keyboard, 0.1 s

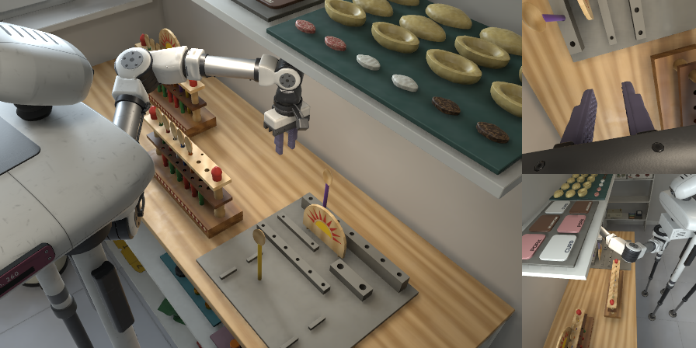R 68 834 982, -1 100 0, -82 0 -58, 29. Base. Camera 1101, 0 69 72, 100 0 0

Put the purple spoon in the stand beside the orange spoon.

> d24 f3 s6
